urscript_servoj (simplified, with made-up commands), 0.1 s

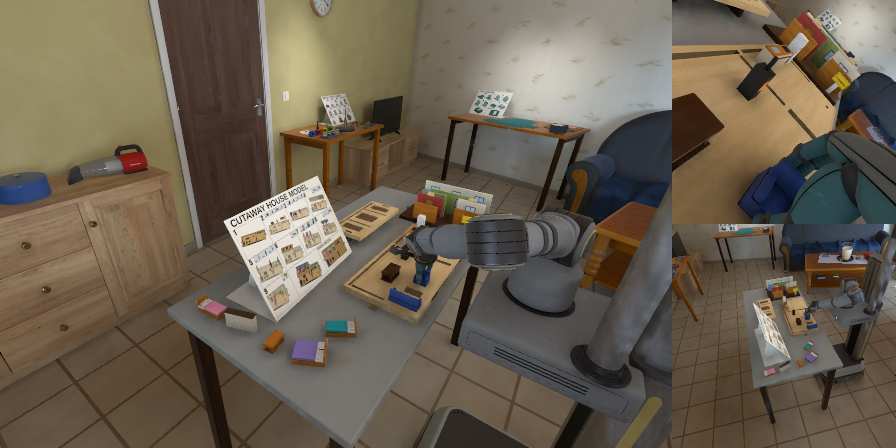R joints -76 73 -65 133 56 34 62, 353 -65 23, 1 -1 -100, 2 -100 1, 29, tips 14 18 104, 20 59 105, 5 59 105. Torso joints 576. Base. Camera 89 784 637, 51 -73 -46, -81 -58 2
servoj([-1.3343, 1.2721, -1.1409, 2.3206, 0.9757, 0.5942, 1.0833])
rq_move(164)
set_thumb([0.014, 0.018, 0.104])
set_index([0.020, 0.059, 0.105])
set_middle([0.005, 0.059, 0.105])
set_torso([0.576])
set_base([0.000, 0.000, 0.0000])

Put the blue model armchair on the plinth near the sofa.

servoj([-1.3271, 1.2754, -1.1296, 2.3183, 0.9831, 0.5859, 1.0829])
rq_move(211)
set_thumb([0.015, 0.037, 0.099])
set_index([0.019, 0.049, 0.103])
set_middle([0.005, 0.051, 0.102])
